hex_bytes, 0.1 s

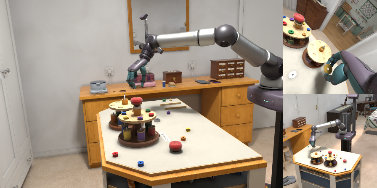R -30 246 1255, 1 100 0, -87 1 -49, 28, tips 15 24 124, 24 68 125, 6 67 125, -10 42 58, -22 41 52. Base. Camera 432, -1 23 97, 100 5 0

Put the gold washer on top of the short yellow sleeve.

89F8F17E2803804851DB7800800800800800800800800800800800800800800800800800800
